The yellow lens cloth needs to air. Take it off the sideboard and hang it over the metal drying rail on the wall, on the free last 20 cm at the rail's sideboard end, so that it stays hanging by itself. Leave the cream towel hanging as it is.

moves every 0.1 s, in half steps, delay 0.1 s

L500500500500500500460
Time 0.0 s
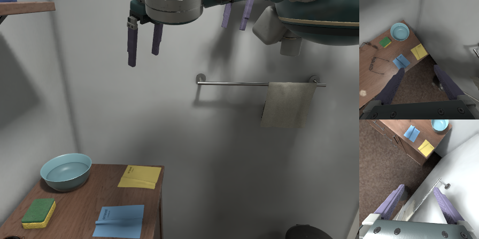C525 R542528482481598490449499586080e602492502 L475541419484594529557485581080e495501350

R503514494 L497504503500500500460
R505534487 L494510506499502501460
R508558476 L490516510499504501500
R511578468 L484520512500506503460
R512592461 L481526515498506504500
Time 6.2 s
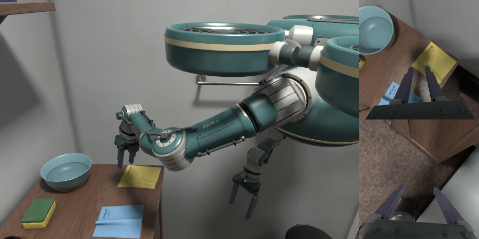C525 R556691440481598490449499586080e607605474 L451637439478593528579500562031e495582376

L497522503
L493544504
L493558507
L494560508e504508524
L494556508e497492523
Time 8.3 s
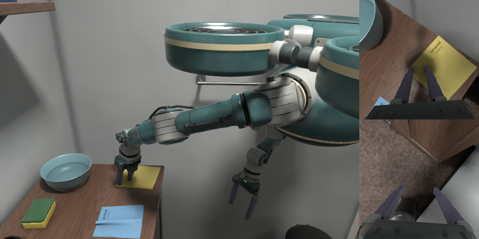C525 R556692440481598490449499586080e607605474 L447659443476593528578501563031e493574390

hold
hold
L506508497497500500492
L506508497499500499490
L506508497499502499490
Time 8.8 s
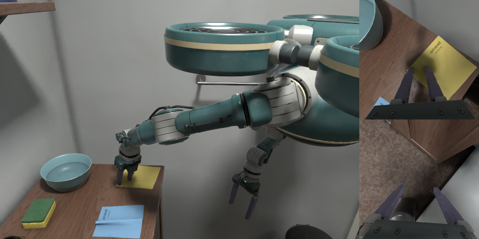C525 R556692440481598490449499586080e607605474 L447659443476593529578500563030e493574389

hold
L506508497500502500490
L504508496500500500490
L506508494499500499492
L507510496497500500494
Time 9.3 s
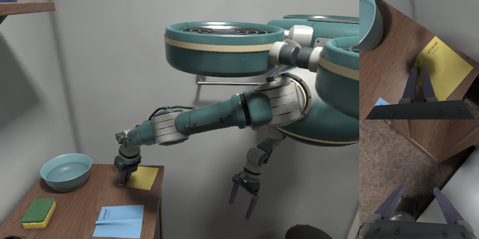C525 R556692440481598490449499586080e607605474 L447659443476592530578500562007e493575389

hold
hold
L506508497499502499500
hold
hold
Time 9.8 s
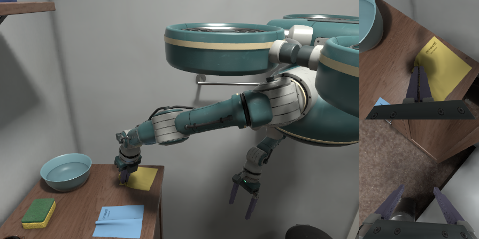C525 R556692440481598490449499586080e607605474 L447659443476592530578500562002e493574389

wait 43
L506500497
L506484497
L504462499
L506444500
L508432503500498497500
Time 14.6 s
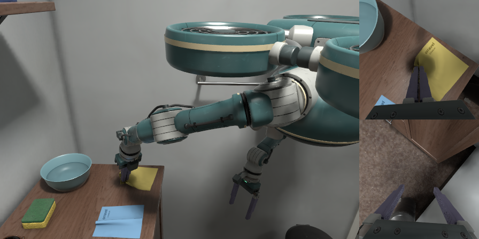C525 R556692440481598490449499586080e607605474 L448655443476593529578500562002e491572387

L511428506502496496500
L515422510503494494500
L522420515504494493500
L528420518503492492500
L533420521503492492500
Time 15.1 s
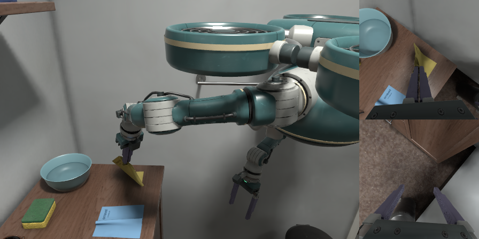C525 R556692440481598490449499586080e607605474 L451635445478593530576496565002e488562380

L535428522504492493500
L532442519503494494500
L522462515502496496500
L511482509
hold
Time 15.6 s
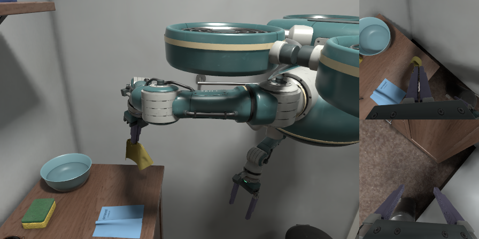C525 R556692440481598490449499586080e607605474 L459619449481593531571491569002e488555379

L501502501501500499500
L500502500
hold
hold
hold
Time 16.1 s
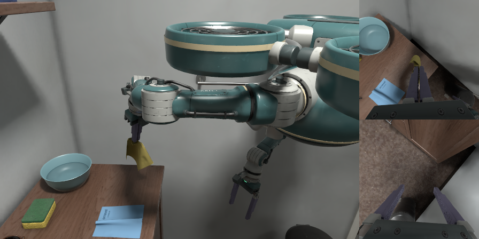C525 R556692440481598490449499586080e607605474 L459618450482593532571490570002e488555379

hold
hold
hold
hold
hold
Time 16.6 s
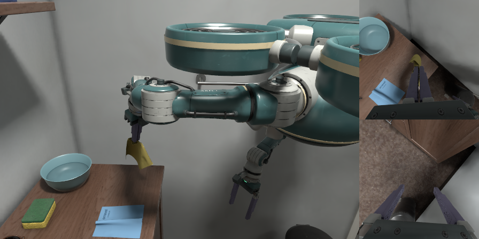C525 R556692440481598490449499586080e607605474 L459618450482593532571490570002e488555379

hold
hold
hold
hold
hold
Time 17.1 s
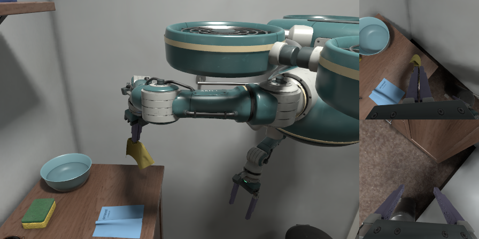C525 R556692440481598490449499586080e607605474 L459618450482593532571490570002e488555379

L500498500
R500494500 L500494500e499490501
R500484500e500484500 L500484500e500480503
R499474501e500474500 L500474500e500470503
R499464501e500464500 L500464500e500464500
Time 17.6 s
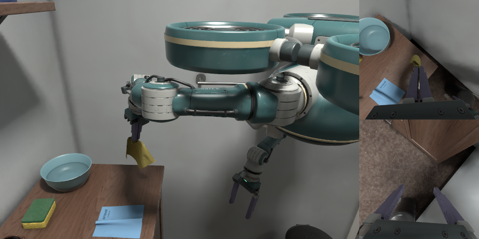C525 R556690440481598490449499586080e607604474 L459617450482593532571490570002e488553379

R500456500e501458501 L500456500e500458500
R500448500e501454504 L500450500e500454500
R500446500e503454506 L500446500e500452500
R500454500e500456503 L500452500e500456500
R501458499e500458500 L500458500e500458500
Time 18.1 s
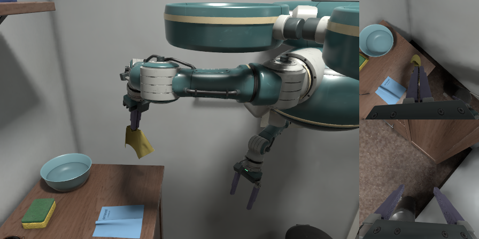C525 R556678440481598490449499586080e608593475 L459605450482593532571490569002e488542378

R501458499e500458500 L500458500e500458500
R500460500e500458500 L500460500e500460500
R500458500e500458500 L500458500e500458500
R500460500e500460500 L500460500e500458500
R500460500e501460499 L500460500e500460500
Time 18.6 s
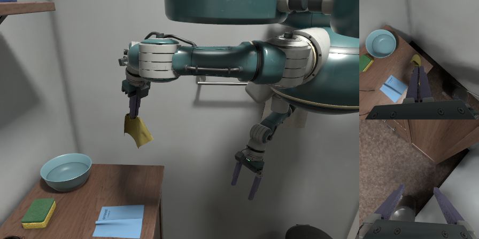C525 R556667440481598490449499586080e608582475 L459594450482593532571490569002e488531378

R500462500e500458497 L500462500e500460500
R500458500e499456499 L500460500e500458500
R500454500e500454500 L500456500e500454500
R500454500e500454500 L500454500e500454500
R500456500e500456500 L500454500e500454500
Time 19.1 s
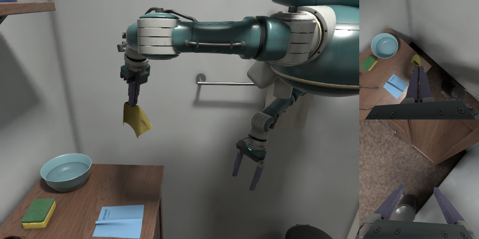C525 R556656440481598490449499586080e608571475 L459583450482593532571490570002e488520379

R500458500e500456500 L500456500e500456500
R500456500e500456500 L500456500e500456500
R500454500e500456500 L500456500e500456500
R500454500e500456500 L500456500e500456500
R500458500e500456500 L500458500e500458500
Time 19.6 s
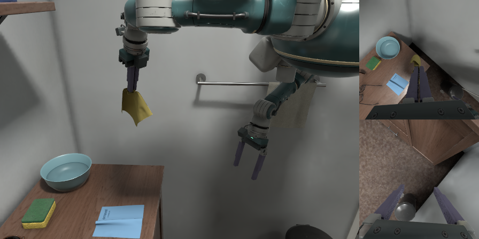C525 R556644440481598490449499586080e608559475 L459571450482593532571490569002e488508379

R500460500e499458499 L500458500e500458500
R500460500e499458499 L500458500e500458500
R500464500e499458496 L500464500e500460500
R500474500e497464494 L500474500e500466503
R500484500e499478496 L500484500e500478503
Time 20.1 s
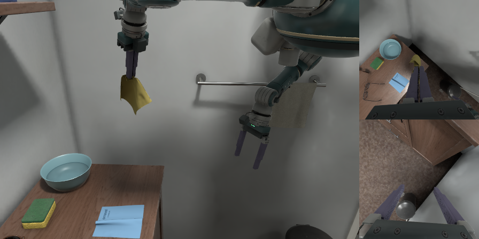C525 R556634440481598490449499586080e608548474 L459560450482593532571490570002e488497379

hold
hold
hold
L500498500
hold
hold
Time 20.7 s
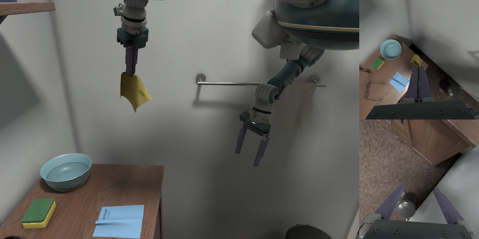C525 R556632440481598490449499586080e607545474 L459558450482593532571490569002e488494379

L528498518502494496500
L556496535504488490500
L579492551509484486500
L589490556510482485500
L596490560510482482500
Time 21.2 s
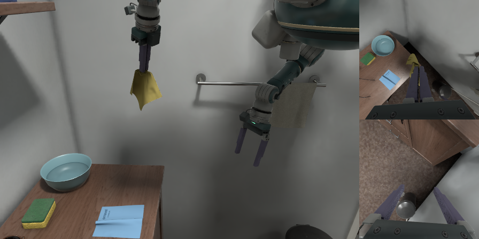C525 R556632440481598490449499586080e607545474 L471557458486593535564482575002e488494382

L595488562510480482500e507494545
L598488562510480482500e507496545
L596486560510480482500e512496550
L596486560510480482500e514498553
L595484562512480483500e517500553
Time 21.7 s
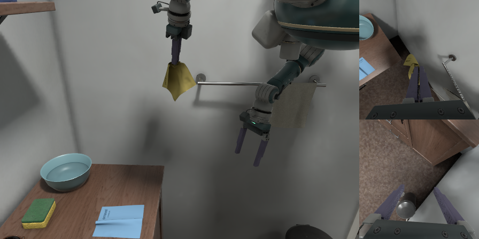C525 R556632440481598490449499586080e607545474 L496554474493591541546466582002e490494393

L596482557512482483500e521498554
L595478556510482482500
L593476557510482482500
L593478560510480482500
L589482564510482485500
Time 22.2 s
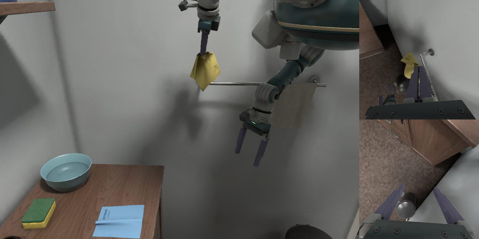C525 R556632440481598490449499586080e607545474 L521549489499587549526453585002e496493408

L585490571510482485500
L572498581512484486500
L556506582512488489500
L545516576510490490500
L537530562509492492500
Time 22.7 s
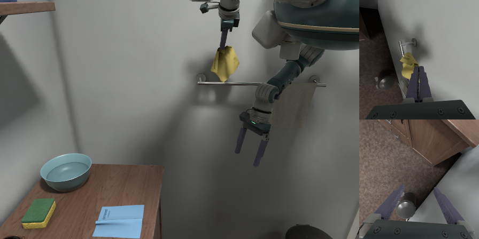C525 R556632440481598490449499586080e607545474 L540548508502583556508444583002e511496425

L523552539
L512572519503498500500
L504580504e518534505
L499578499499500501500e517532503
L497570497497500500500
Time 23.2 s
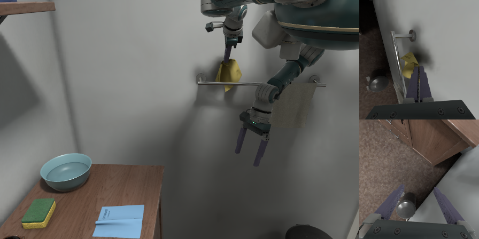C525 R556632440481598490449499586080e607545474 L545564515502581558504442581002e521505430

L499564493
L499546479497500500500
L497530462
L497516453497500500500
L497512453497500500500
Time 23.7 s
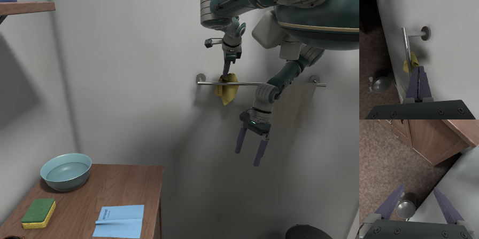C525 R556632440481598490449499586080e607545474 L545577510502583556504444582002e521511429

L497510456497500500500
L498512458497500500500
L498518463497500500500
L499524470497500500500
L499528482497500500500
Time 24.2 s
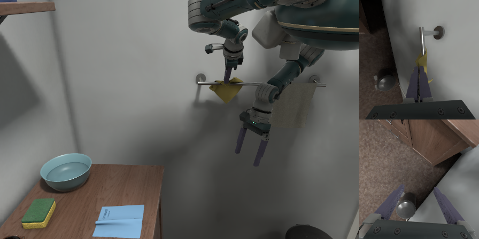C525 R556632440481598490449499586080e607545474 L544580499502584555503445584002e513513423

L500528489497500500500
L500518494
L500508497
hold
hold
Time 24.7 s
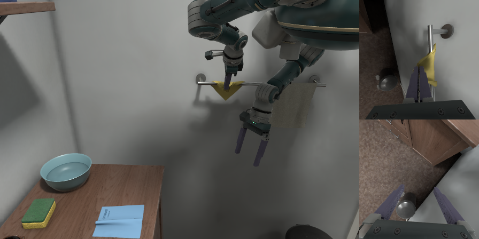C525 R556632440481598490449499586080e607545474 L544585497502584554503446584002e513516422

hold
hold
hold
hold
hold
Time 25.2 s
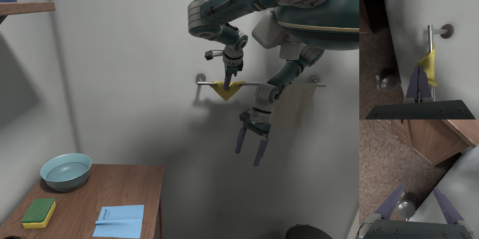C525 R556632440481598490449499586080e607545474 L544585497502584553503446584002e513516422

hold
hold
hold
hold
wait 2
L500510503
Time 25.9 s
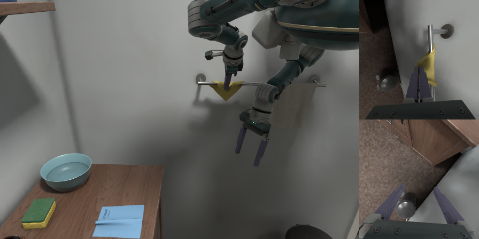C525 R556632440481598490449499586080e607545474 L544585497502584553503446584002e513516422

L500522503
L500528503
L500524503500500500517
L500516503
hold
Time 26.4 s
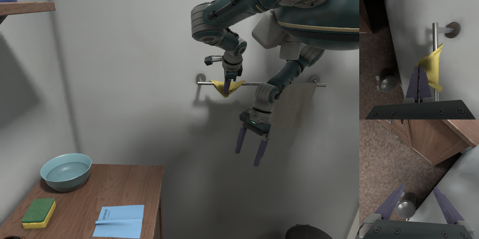C525 R556632440481598490449499586080e607545474 L544590497502585553503447585002e515518422

hold
hold
hold
hold
hold
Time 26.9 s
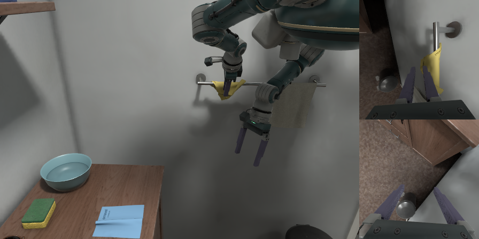C525 R556632440481598490449499586080e607545474 L544591498502585553504447584019e516519422

L500498497
L498488483
L498478466
L497474448497500500500
L497476433492500500500
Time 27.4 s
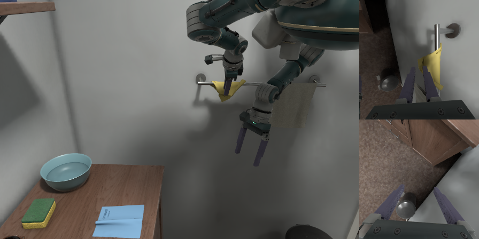C525 R556632440481598490449499586080e607545474 L544587493502585553504447584019e512518420

L496480421484500501500
L496484421479500501540
L497492431479500501540
L498498449483500500540e487478495
L499500470489500500540e494486500
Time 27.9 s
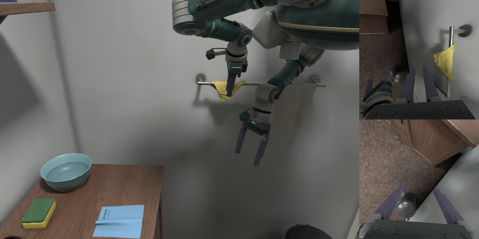C525 R556632440481598490449499586080e607545474 L543583474502591541504459591024e503513413

L500500489494500500540
L501500499499500501540
L499500501500500500533
hold
L500500500
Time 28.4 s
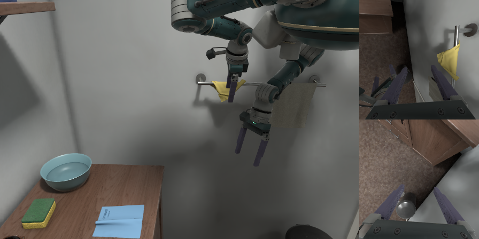C525 R556632440481598490449499586080e607545474 L543583472502592538504462592069e503511413

hold
hold
hold
hold
hold
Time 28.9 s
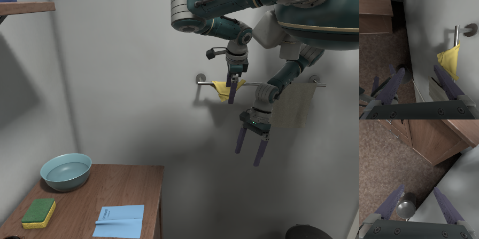C525 R556632440481598490449499586080e607545474 L543583472502592538504462592080e503511413

hold
hold
hold
